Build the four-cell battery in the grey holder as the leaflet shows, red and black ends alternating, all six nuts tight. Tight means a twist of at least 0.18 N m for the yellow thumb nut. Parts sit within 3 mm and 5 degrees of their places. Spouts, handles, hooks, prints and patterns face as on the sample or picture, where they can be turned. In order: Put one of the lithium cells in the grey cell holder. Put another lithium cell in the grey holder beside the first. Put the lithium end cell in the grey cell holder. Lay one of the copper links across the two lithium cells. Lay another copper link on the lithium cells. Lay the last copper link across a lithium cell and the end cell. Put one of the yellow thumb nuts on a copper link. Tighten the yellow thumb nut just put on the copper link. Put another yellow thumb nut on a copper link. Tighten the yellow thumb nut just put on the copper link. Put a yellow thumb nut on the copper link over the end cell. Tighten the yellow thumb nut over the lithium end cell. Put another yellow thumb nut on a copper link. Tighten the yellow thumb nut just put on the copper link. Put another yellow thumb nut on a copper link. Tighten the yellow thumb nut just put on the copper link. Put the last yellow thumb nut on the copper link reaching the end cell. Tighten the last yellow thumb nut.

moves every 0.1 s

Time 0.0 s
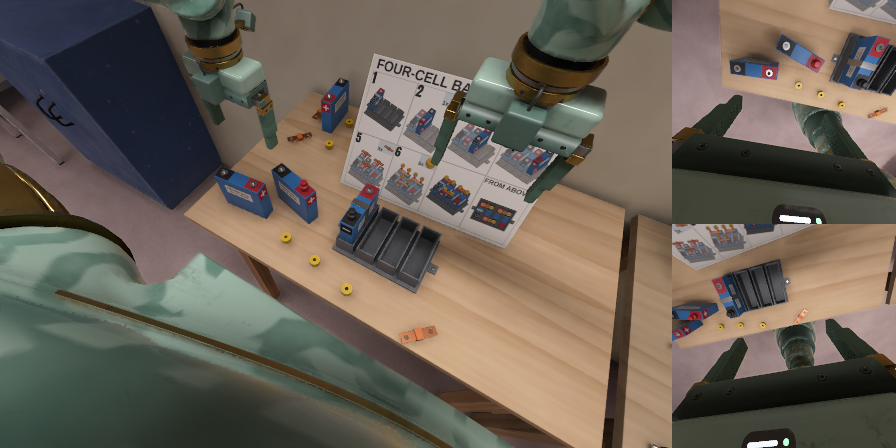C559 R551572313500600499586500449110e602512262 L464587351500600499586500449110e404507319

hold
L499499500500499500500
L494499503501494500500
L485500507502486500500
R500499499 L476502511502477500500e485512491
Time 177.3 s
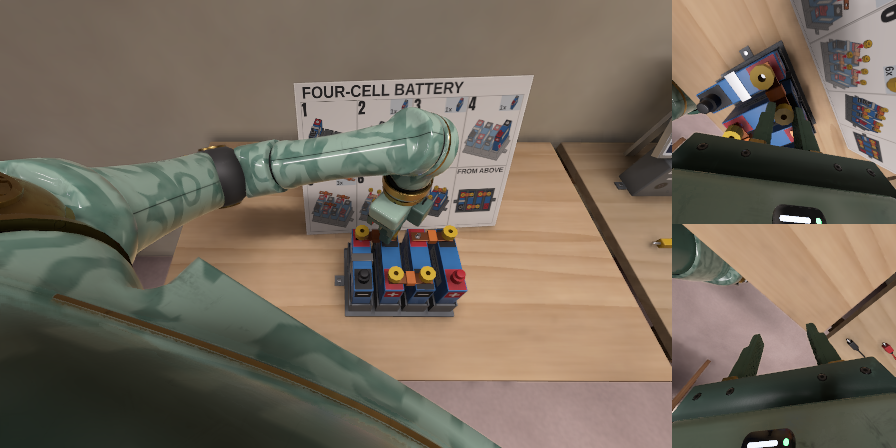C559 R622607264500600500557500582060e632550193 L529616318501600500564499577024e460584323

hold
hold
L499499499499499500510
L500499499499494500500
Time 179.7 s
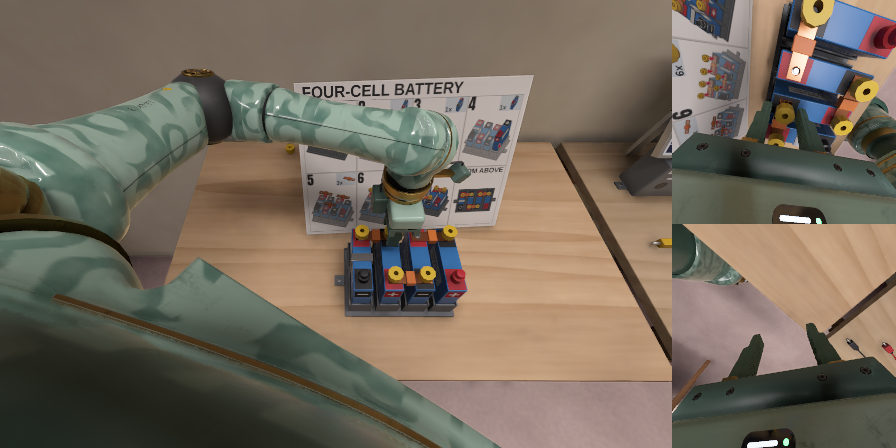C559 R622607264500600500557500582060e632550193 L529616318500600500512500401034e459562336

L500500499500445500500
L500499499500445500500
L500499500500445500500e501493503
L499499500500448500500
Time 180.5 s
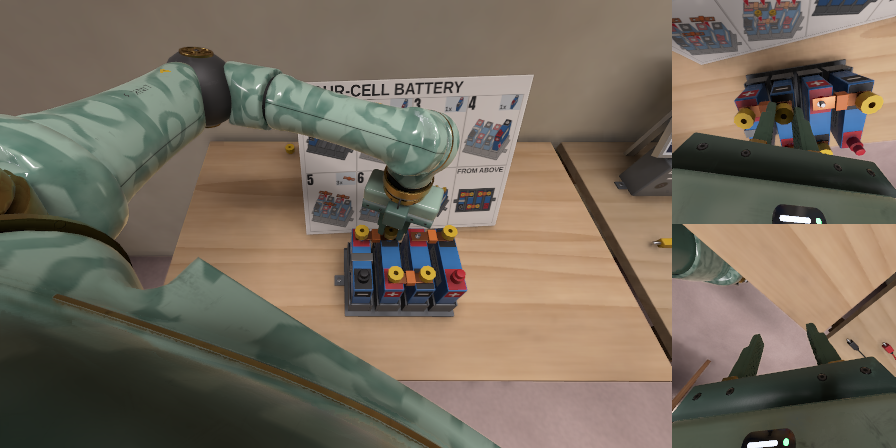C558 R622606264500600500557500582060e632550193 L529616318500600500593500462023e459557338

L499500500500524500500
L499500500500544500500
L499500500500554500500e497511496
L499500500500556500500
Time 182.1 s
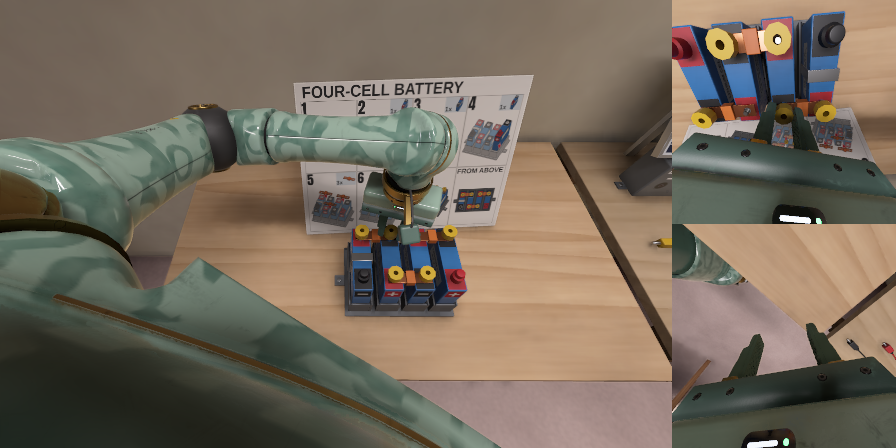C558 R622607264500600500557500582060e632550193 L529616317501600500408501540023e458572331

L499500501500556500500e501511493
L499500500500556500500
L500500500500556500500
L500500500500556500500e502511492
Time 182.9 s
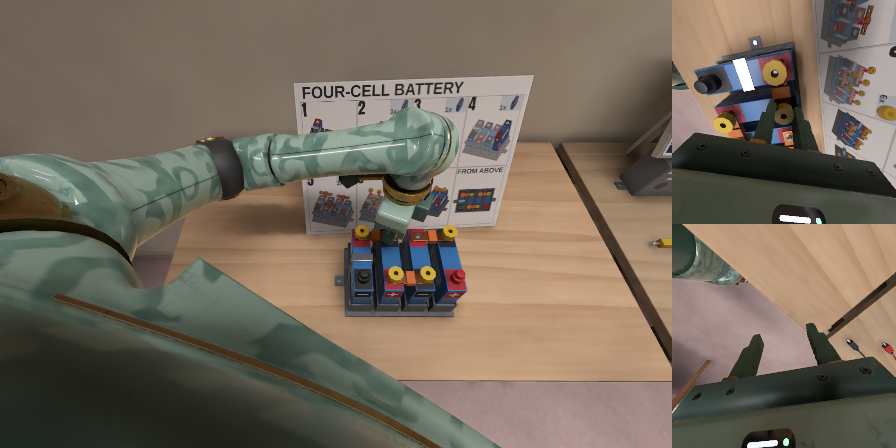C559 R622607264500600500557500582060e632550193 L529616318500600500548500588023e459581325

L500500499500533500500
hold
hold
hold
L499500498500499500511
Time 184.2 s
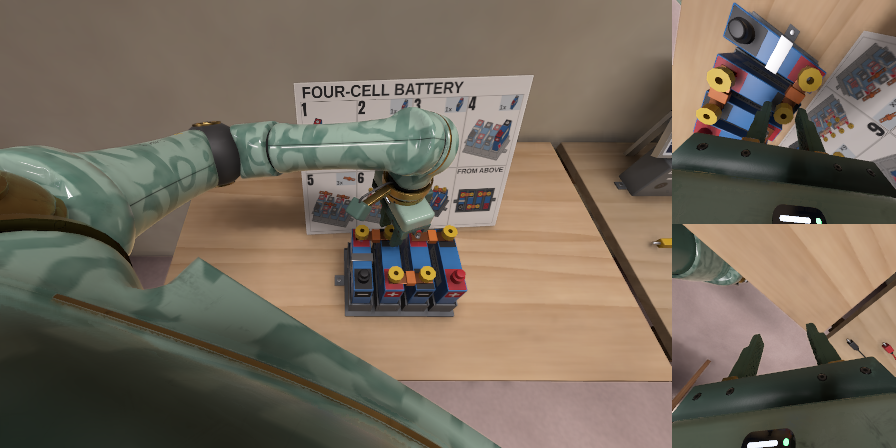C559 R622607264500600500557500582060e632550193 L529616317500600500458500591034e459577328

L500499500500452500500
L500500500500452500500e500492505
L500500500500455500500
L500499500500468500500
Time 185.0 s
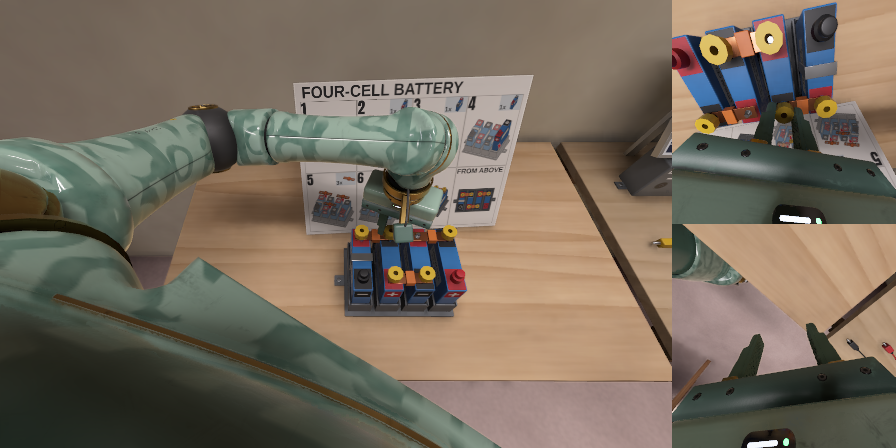C559 R622607264500600500557500582060e632550193 L529616318500600500409500542023e458572331

L499500499500536500500e501508495
L499500499500543500500
L499500499500545500500
L499500499500545500500e500510493
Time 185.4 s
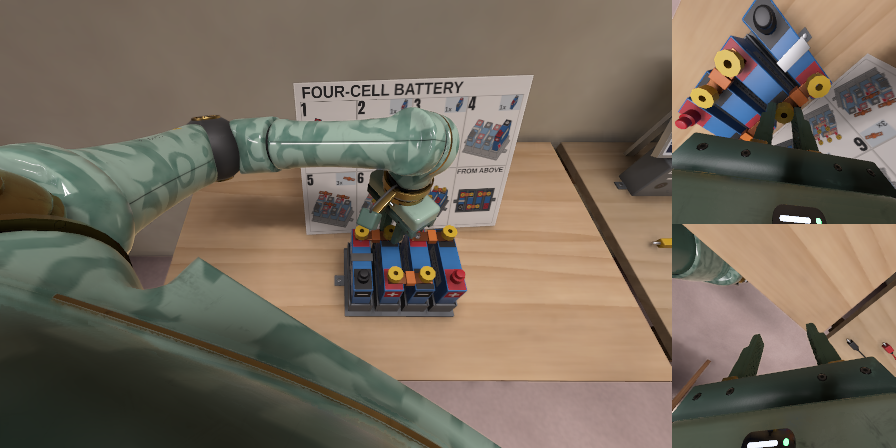C559 R622607264500600500557500582060e632550193 L529616318500600500452500588023e459575329

L499500499500545500500
L499500499500546500500
L498500499499545500500e501510493
L498500499499540500500
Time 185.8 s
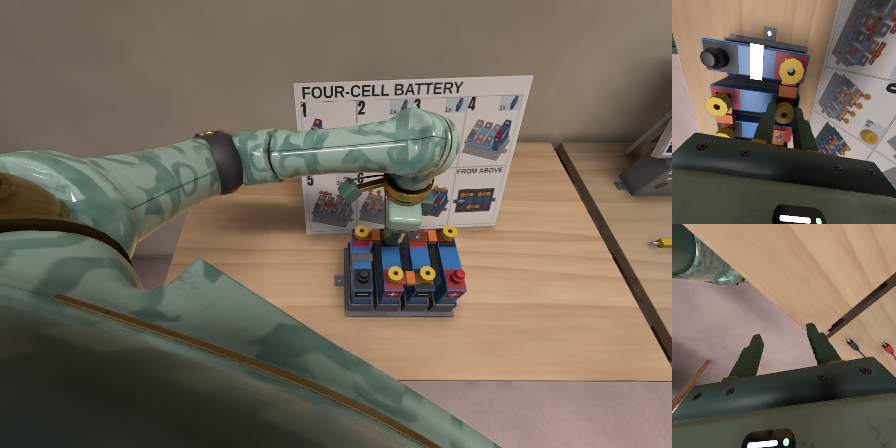C559 R622607264500600500557500582060e632550193 L529616318500600500516500599023e459579326

L498500499499535500500
L498500499499533500500
L498500499499533500500e501509493
L498500499499534500500
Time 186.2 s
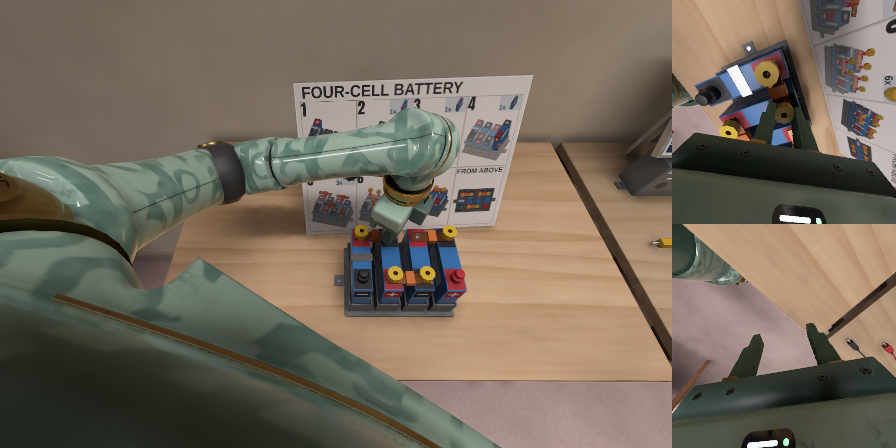C559 R622607264500600500557500582060e632550193 L529616318500600501560499580023e460582324

L498500499499533500500
L498500499499526500500
L499500500500499500500
hold
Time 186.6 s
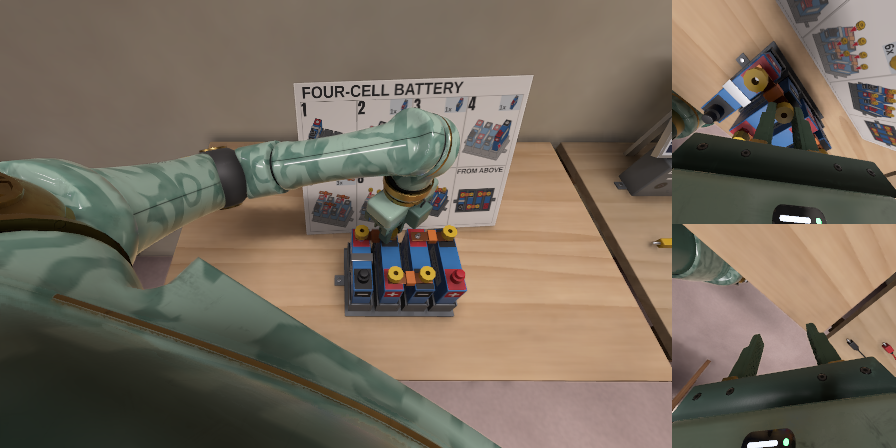C558 R622607264500600500557500582060e632550193 L529616318500600501574499567023e460584323

hold
hold
hold
L499500500500500500500
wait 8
L500500500500500500512
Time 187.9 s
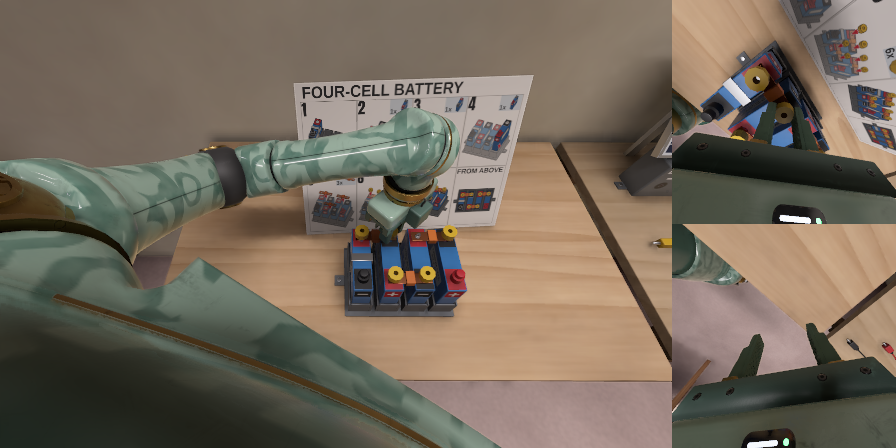C558 R622607264500600500557500582060e632550193 L529616318501600501573499568023e460583323

hold
hold
hold
L499495500500499500500
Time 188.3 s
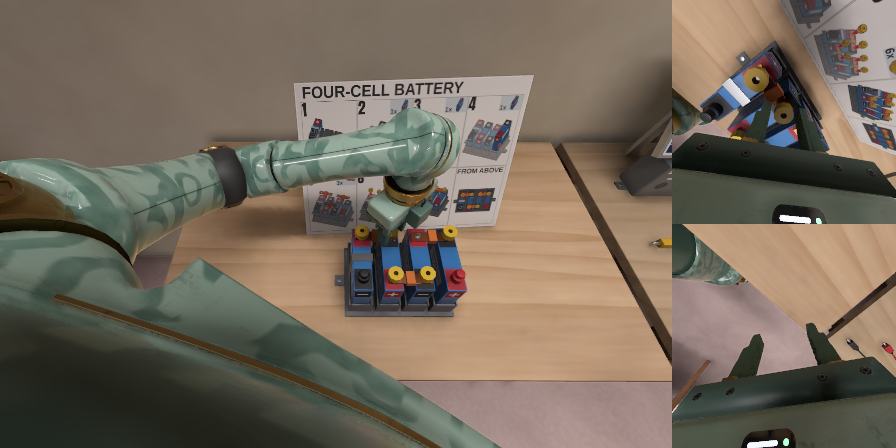C558 R622607264500600500557500582060e632550193 L529616318500600500573499568035e460584323

L497486500500496500500
L493479503500490500500
L485479507500479500500
L477484512500467500517
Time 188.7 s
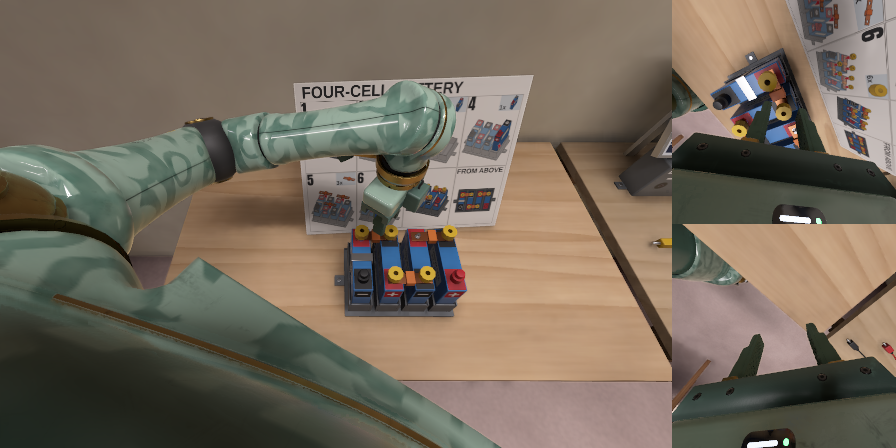C558 R622607264500600500557500582060e632550193 L524608320501600501555499583035e457576329

L469490515501457500500
L464495517501452499500e461485507
L463499518501450499500e458489502
L463502518501450499500e459488499
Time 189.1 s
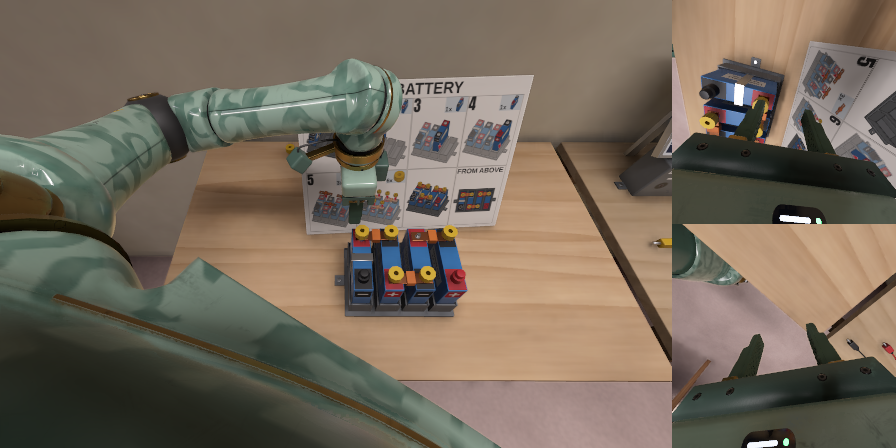C559 R622607264500600500557500582060e632550193 L509607327501600503487498599052e441569332

L463502518501450499500e459487497
L463503518501450499500e461487494
L463503518501450499500e462487492
L464503518501450498500
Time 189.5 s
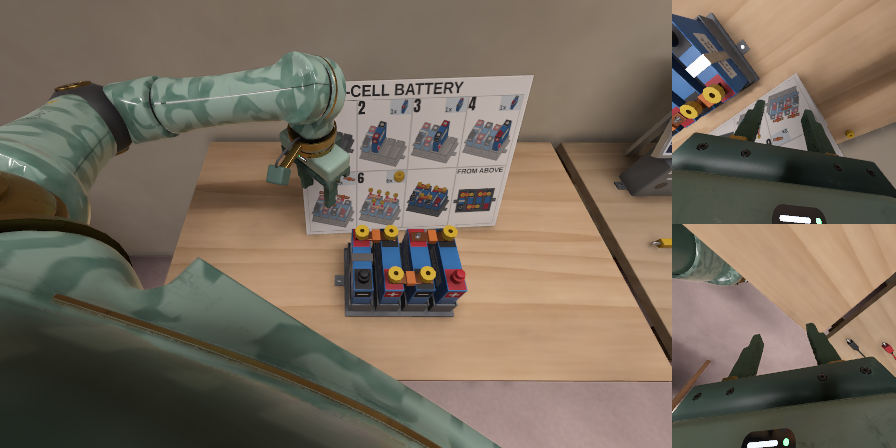C558 R622607264500600500557500582060e632550193 L494608335501600504422498563052e423563330

L464504518502450498500
L464504519502451498500
L464504519502451497500
L464504519502450497500
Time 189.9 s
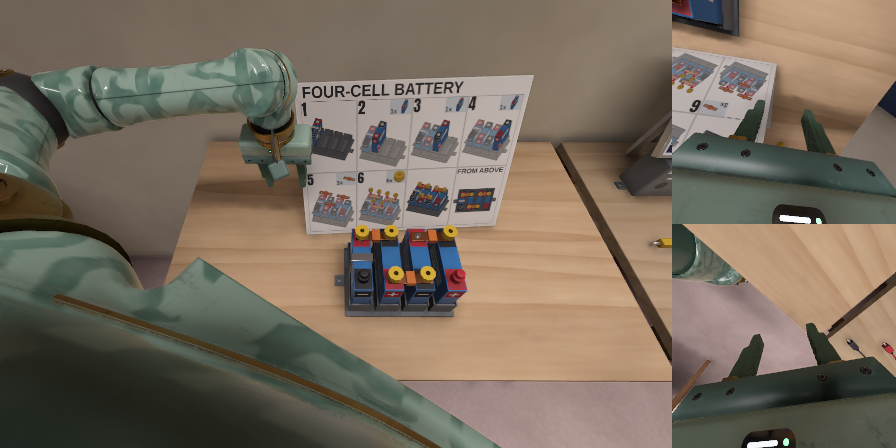C559 R622607264500600500557500582060e632550193 L478610343501600507400501493052e408556324

L466505520502450497500
L468505522502450496500
L470506523502451495500
L472507525502450495500
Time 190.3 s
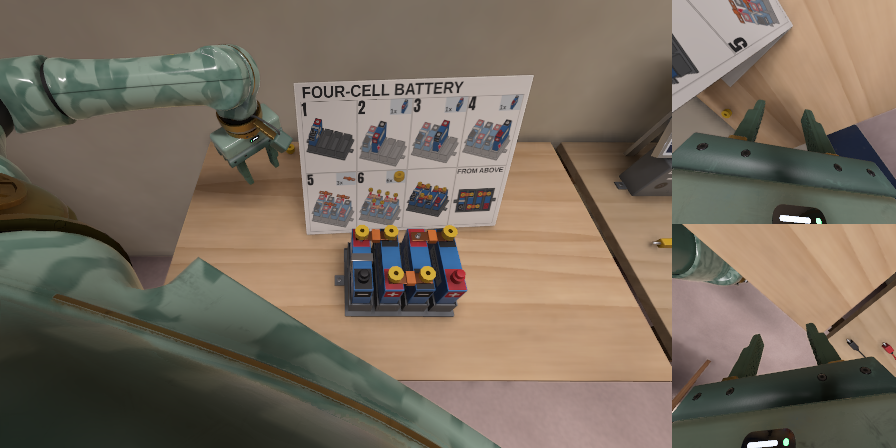C558 R622607264500600500557500582060e632550193 L465613352501599510432508427052e399549319

L477509529502450495500
L483511532502450495500
L489512536502451494500
L494513539502451494500
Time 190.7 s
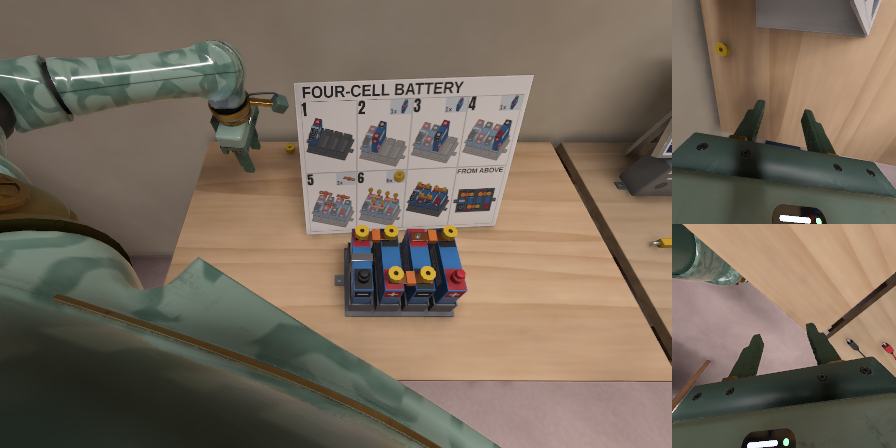C558 R622607264500600500557500582060e632550193 L458618367501599513501513401052e399550318

L499514540502451494500
L504515540502452493500
L509515539502452493500
L514514538503452493500
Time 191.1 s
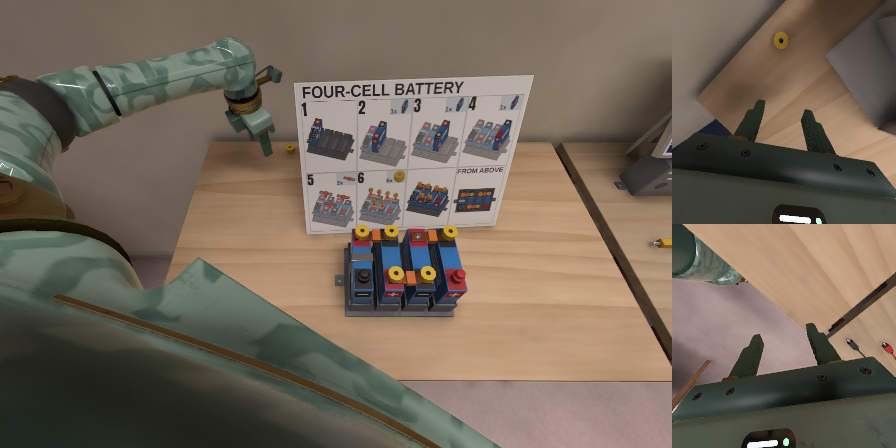C559 R622607264501600500557500582060e632550193 L460624385500599515568510428052e409558324

L518515536502452492500
L520517534502454492500
L520522531502459493500
L517524524502467495500
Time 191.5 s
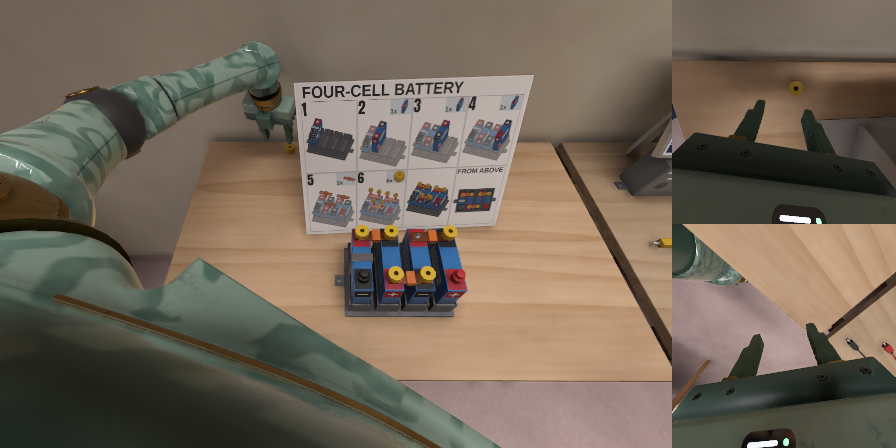C559 R622607264501600500557500582060e632550193 L468633399501599516599502485052e426565330

L510522513501481497500
L505517505501493499500
L502509501
L501502500501500500500
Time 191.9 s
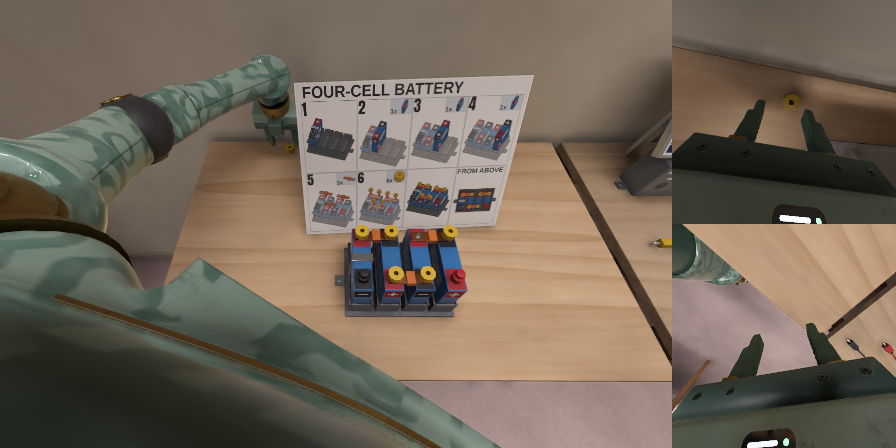C559 R622607264500600500557500582060e632550193 L470639402500599517600500497052e434568331

hold
hold
L505507502500499500500
L509514505500497500500
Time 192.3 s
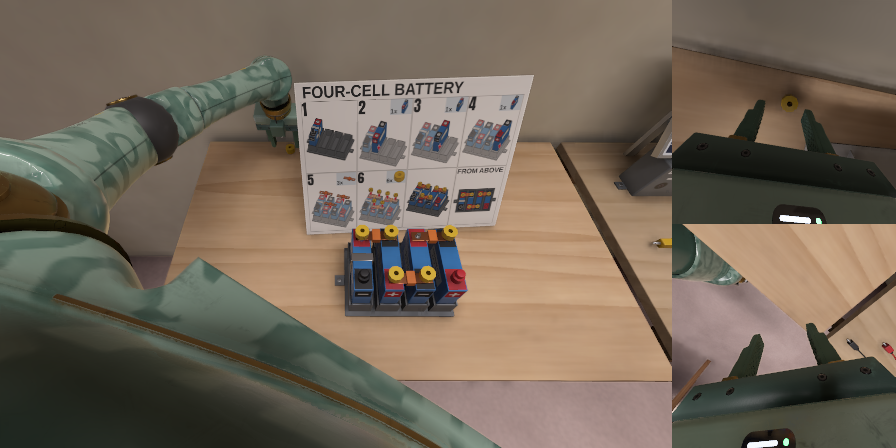C558 R622607264500600500557500582060e633550193 L471641402500598517600500498052e436569331

L508517504
L503517501
L499511500
L499503500
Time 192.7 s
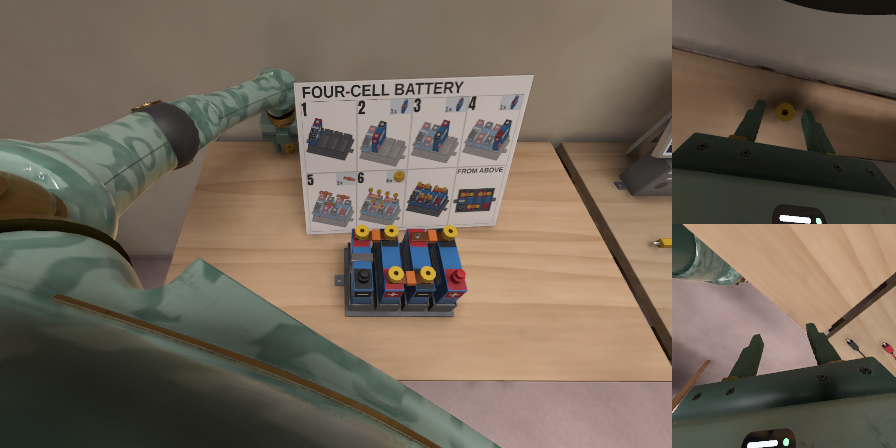C559 R622607264500600500557500582060e632550193 L472647403500598517600500500052e442571331

hold
L501499499500500500460
L500500499500500500460
L499500499500500500460
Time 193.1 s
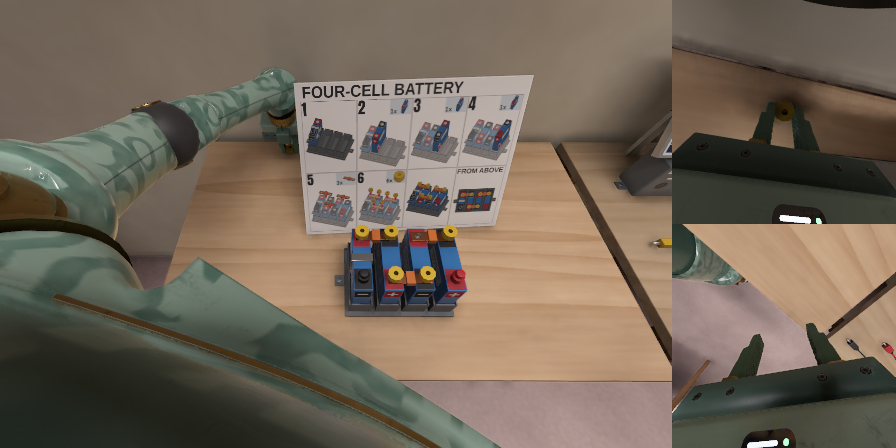C558 R622607264500600500557500582060e632550193 L472647403500598517600500499024e442571331

L499500500500500500490
L500500500500500500490
L500500500500500500490
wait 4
L500489499
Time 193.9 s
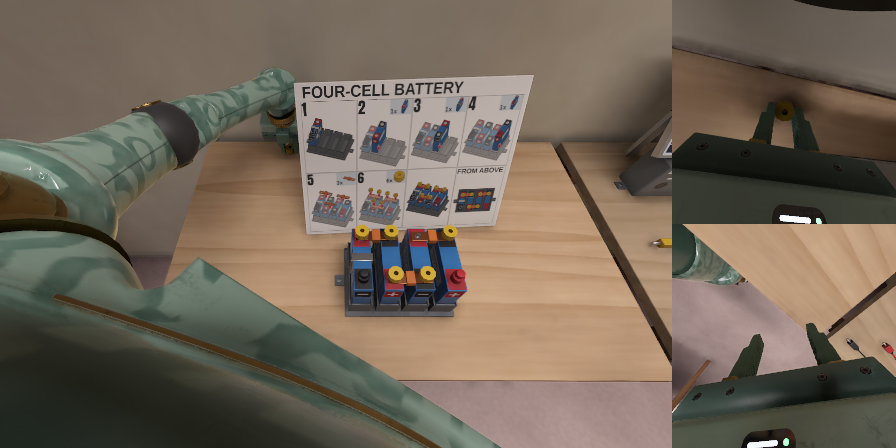C558 R622607264500600500557500582060e632550193 L472647403500598517600500499024e442571331

L499476498500502500500
L496460496500507501500
L494448493500512502500
L496440492499514502500e472474503
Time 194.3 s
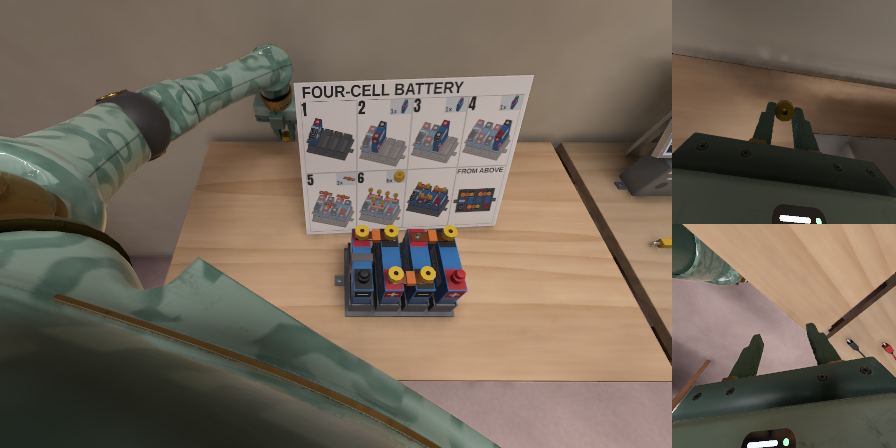C559 R622607264500600500557500582060e632550193 L471631401500598518599502490024e431566331

L501437493499514502500
L509436495499510502500
L516438497499505501500
L526441496499499500500
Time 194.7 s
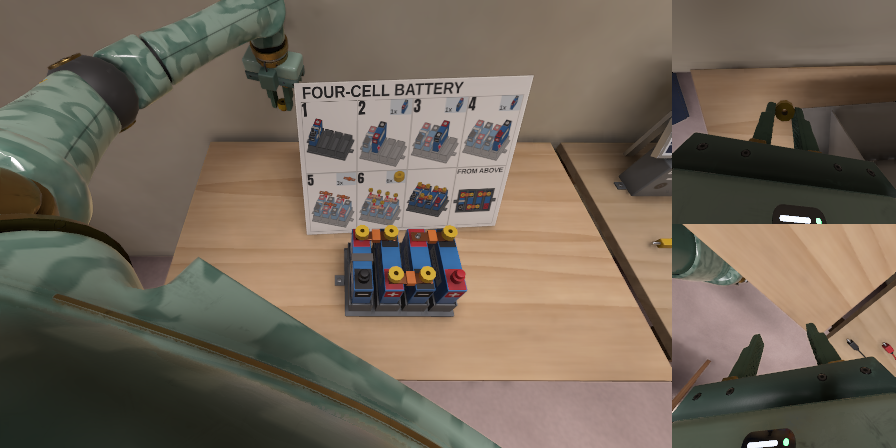C558 R622607264500600500557500582060e632550193 L474605399500598518597504475024e427555334

L535445492499493499500
L539449486500490499500
L539451481500489499500
L537455475499489498500
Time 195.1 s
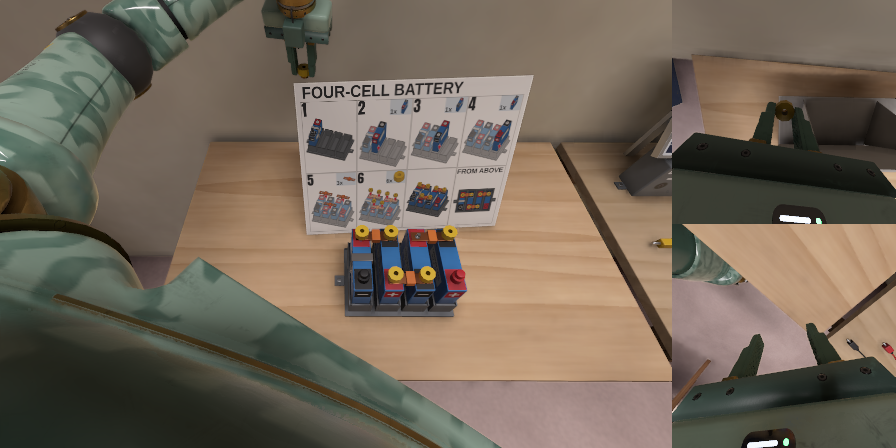C559 R622607264500600500557500582060e632550193 L489582393499598518599503488024e436546339

L536460470499489498500
L534471463500491499500
L532484458500493499500
L531499452499495499500
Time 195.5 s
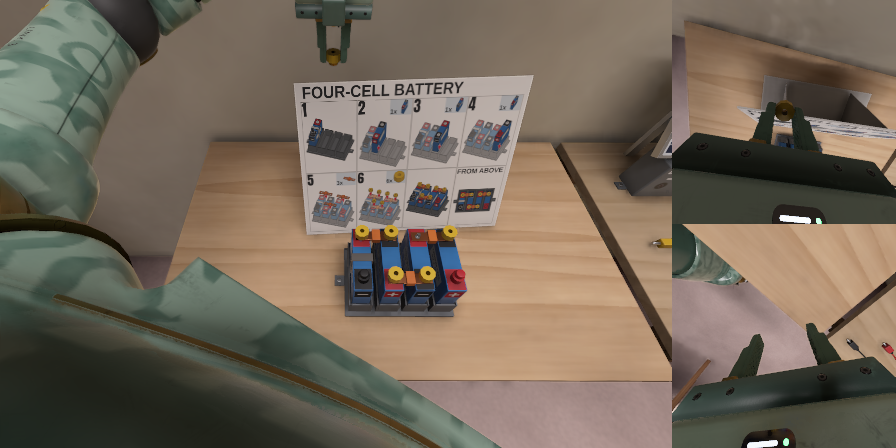C558 R622607264500600500557500582060e632550193 L504570378498598518600501501024e441537341

L531510448499497499500
L532519446499498500500
L531525447499498500500
L531528449499497499500e524511501
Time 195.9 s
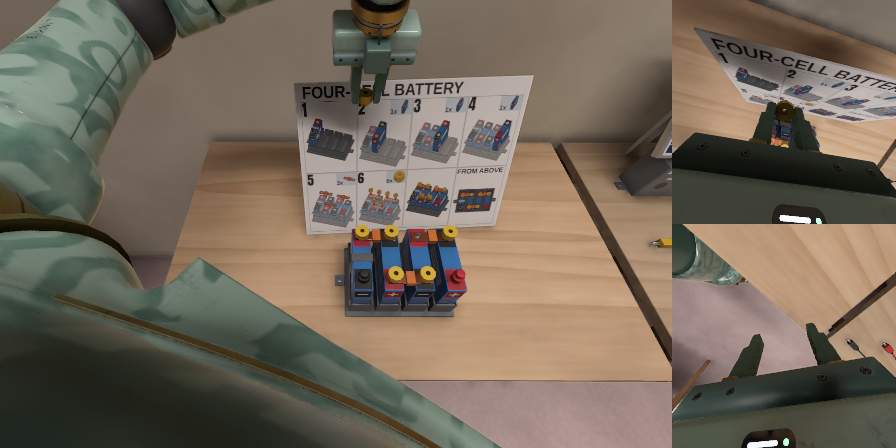C558 R622607264500600500557500582060e632550193 L517577356498598518600502505024e448536342

L531530449499497499500e529516499
L530532450499497499500
L530532452500496499500
L529533454500496499500
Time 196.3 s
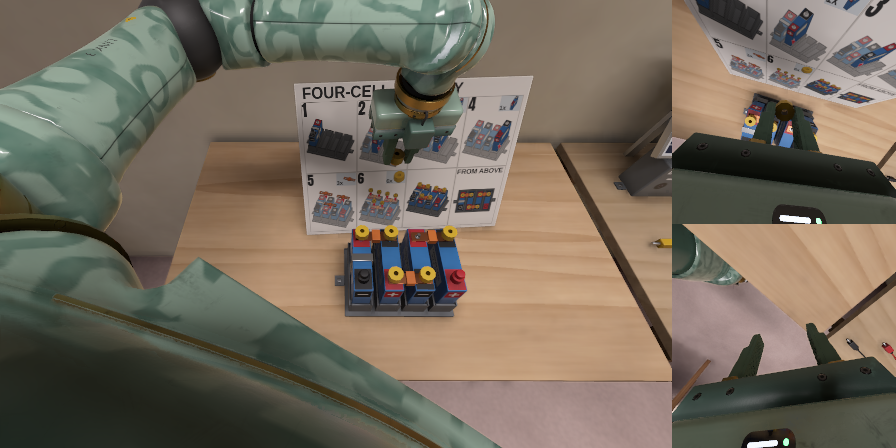C558 R622607264500600500557500582060e632550193 L531591335497598517599501511024e461543341

L528535456500496499500e535521491
L524536462500496499500e531525489
L519534470500497499500e524525488
L511527482499498499500
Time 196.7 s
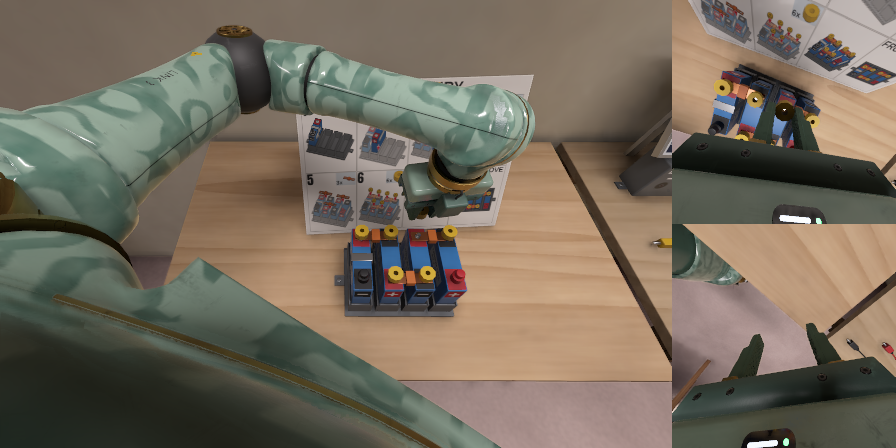C559 R622607264500600500557500582060e632550193 L541605319497598517599500516024e475552336

L504520492
L500511498
hold
hold
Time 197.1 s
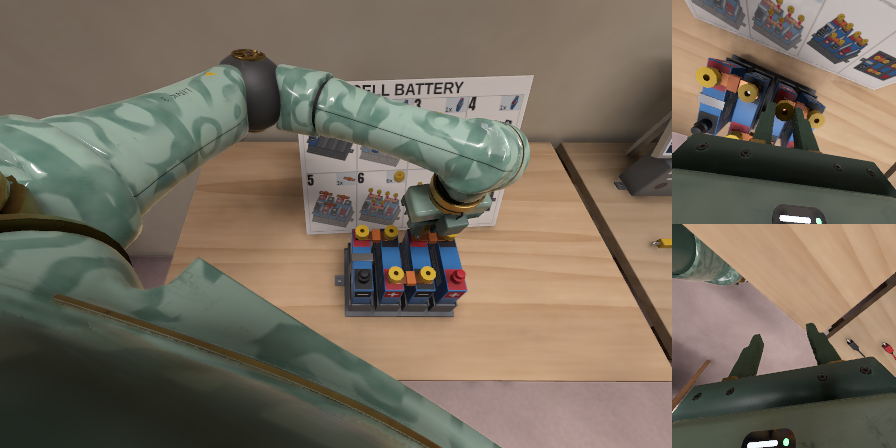C559 R622607264500600500557500582060e632550193 L542611317498599516599500517024e476556334

hold
L500502500501505500500
L499505500501510500500
L499506499501511500500
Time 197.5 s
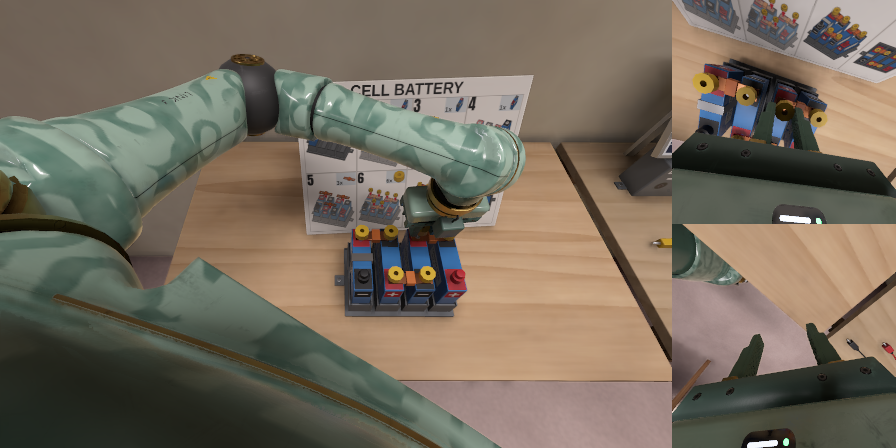C559 R622607264500600500557500582060e632550193 L542613317499598518600499508024e476557334

L499506500501509500500
L500507500501506500500
L500507500501506500500
L499504500500523500500
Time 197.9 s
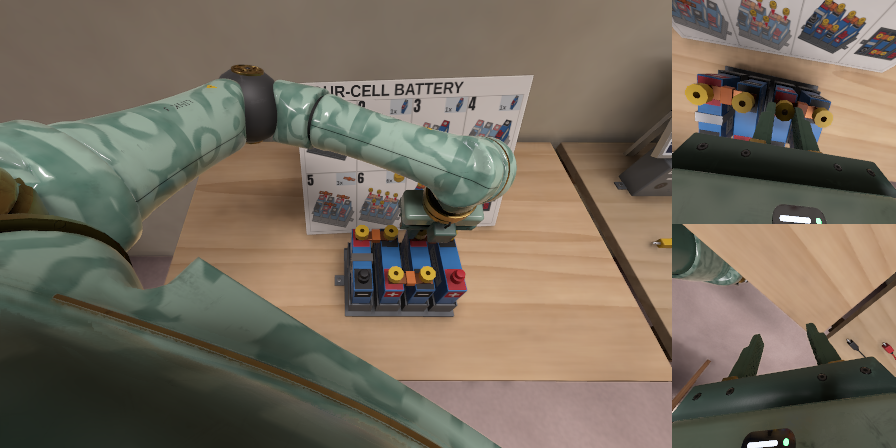C558 R622607264500600500557500582060e632550193 L542615317501598519600500494024e475560334

L498501500500544500500e482516499
L498501500500554500500
L498501500500556500500
L498501501500556500500
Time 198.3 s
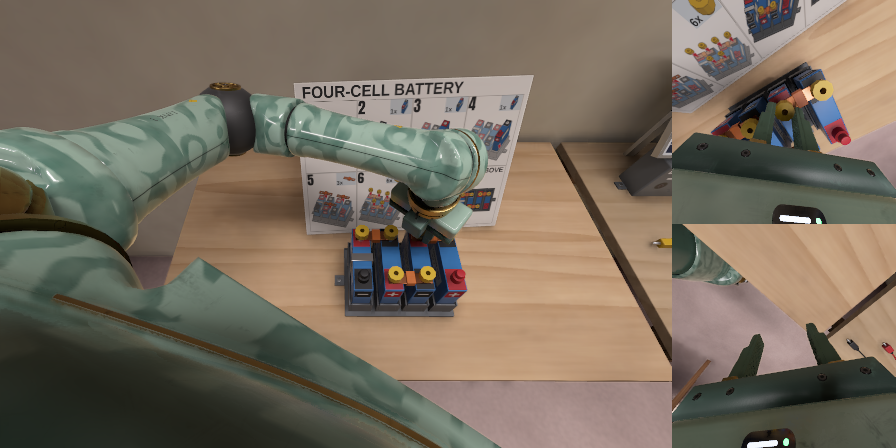C558 R622607264500600500557500582060e632550193 L542615317514598512566500425024e467566333

L498501501500557501500e483511498
L498501501501556501500
L499501501501556500500
L499501501501556501500
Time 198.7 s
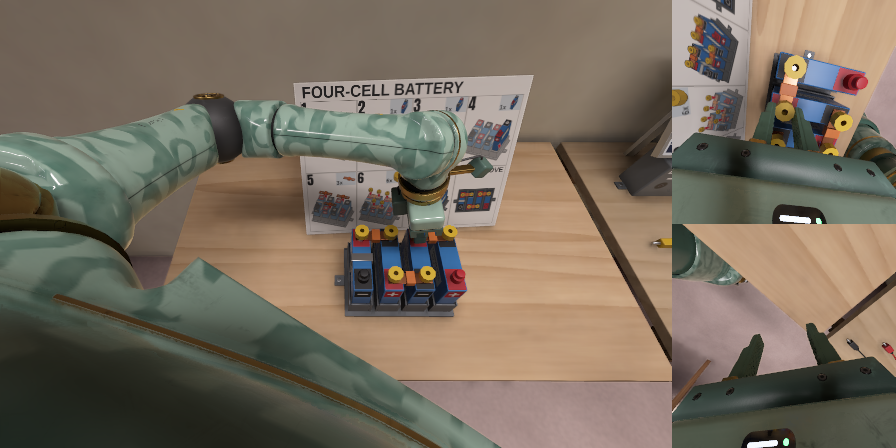C558 R622607264500600500557500582060e632550193 L542615317519598498488500401024e461569333

L499501501501557501500e502504497
L499501501501556500500
L499501501501556500500
L500501501501556500500
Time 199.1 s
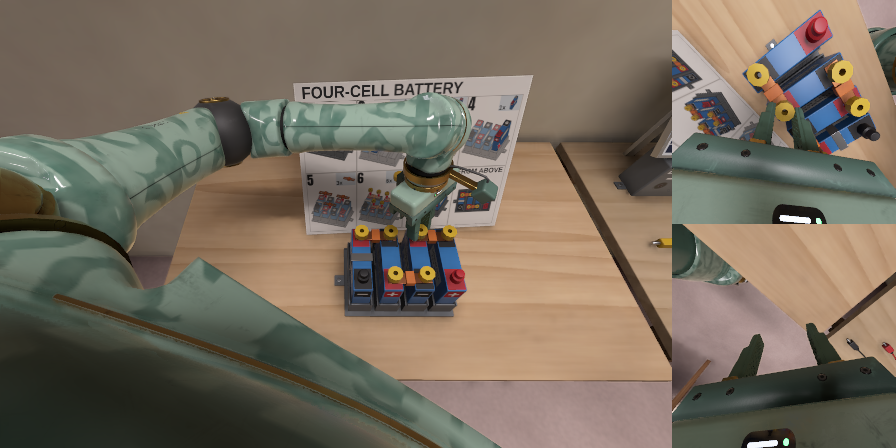C558 R622607264500600500557500582060e632550193 L542615318511598485419501442024e463570332

L500501501501557500500e518502496
L500501500501557500500
L500501500501557500500
L500501500501556500500
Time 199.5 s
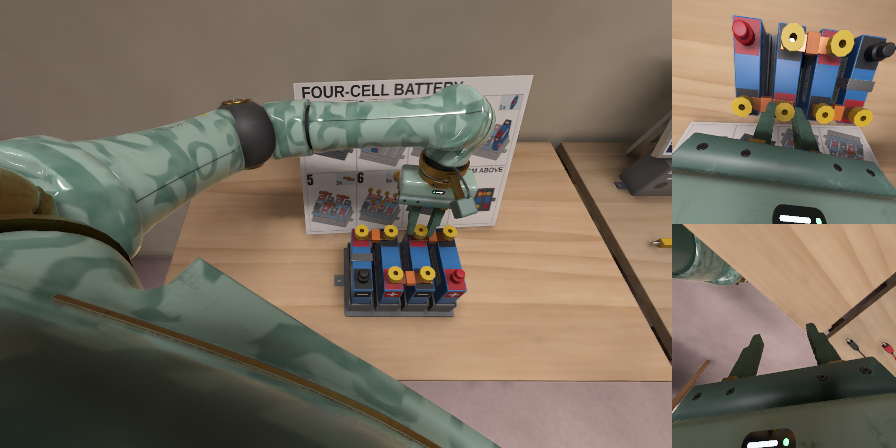C559 R622607264500600500557500582060e632550193 L542615318497598482402501522024e471569330

L500501499501556500500e519503492
L500501499501556500500
L500501499501556499500
L499501499501557499500
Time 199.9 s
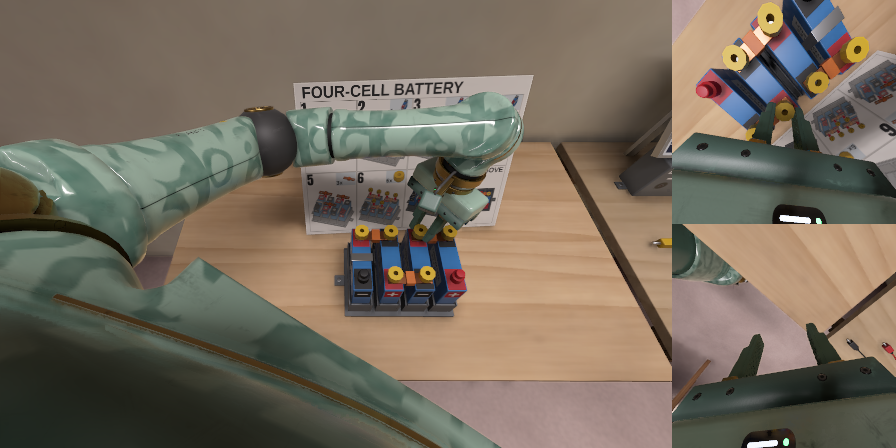C558 R622607264500600500557500582060e632550193 L543615318485598491451500587024e479570327

L499500498501557499500e508501496
L499500498500556499500e504498499
L499500498500556500500e501497501
L499500498500556500500
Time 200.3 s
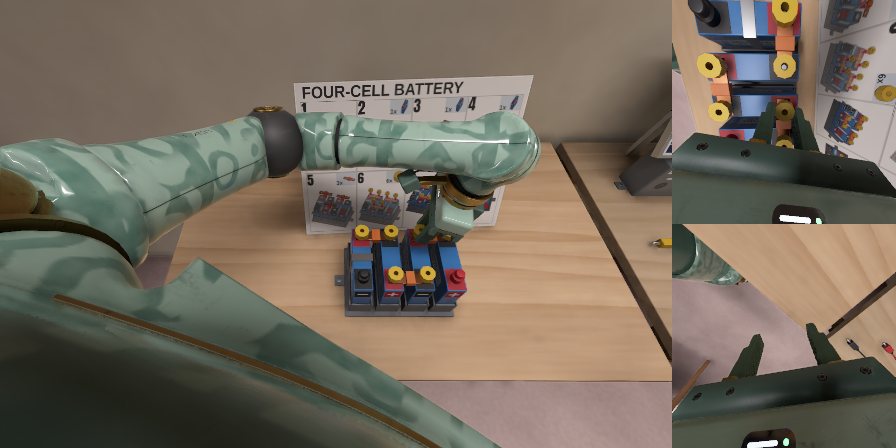C558 R622607264500600500557500582060e632550193 L543615318483598506532500595024e482569327

L499500498500552500500
L499500498500532500500
L499500499500512500500
hold
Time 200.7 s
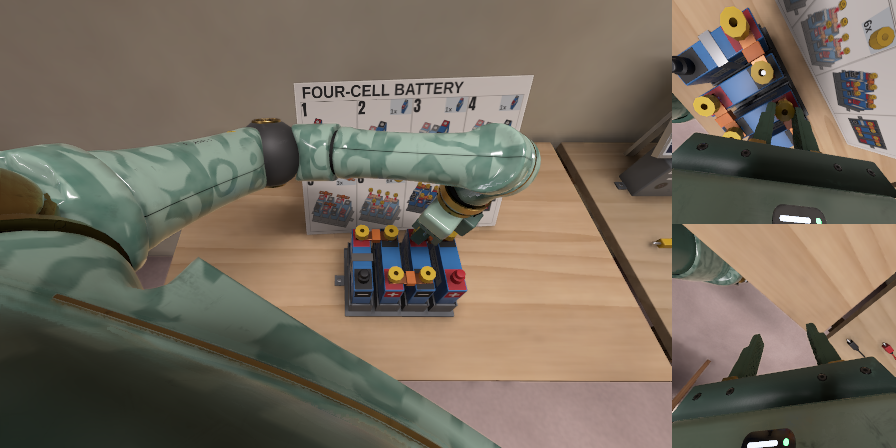C559 R622607264500600500557500582060e632550193 L543615317487598512566500575024e480573325

hold
L499500499500499500510
L499500499500495499500
L499500500499476498500
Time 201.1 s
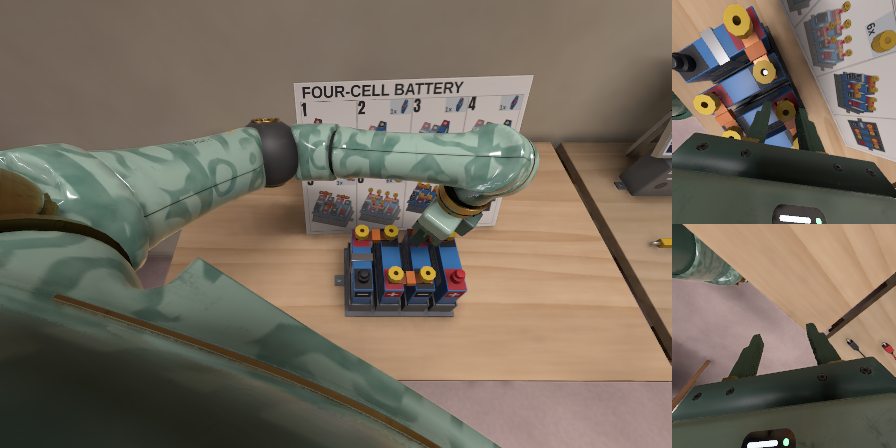C558 R622607264500600500557500582060e632550193 L543616317487598511560499580034e480573325

L500500501499456497500
L500499502499446497500
L500499501499445496500
L499499501500445496500e490495507
